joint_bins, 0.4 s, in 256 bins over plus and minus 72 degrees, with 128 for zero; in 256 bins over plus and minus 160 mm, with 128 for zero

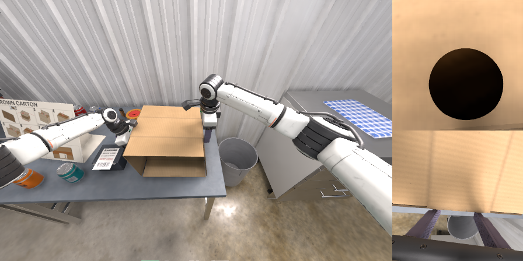R joints 73 12 -73 72 61 -91 -36, 579 -48 917, 20 0 -98, 98 3 20, 80. L joints 67 41 -83 58 98 -65 -76, 573 272 791, 7 -33 -94, -100 -5 -5, 80. Torso joints 395. Base. Head 0 46. Camera 151 -1 1366, 70 0 -72, 0 -100 0

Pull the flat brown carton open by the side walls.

127 119 126 121 125 130 130 159 120 134 139 117 154 128 100 160 128 128 128 128 128 128
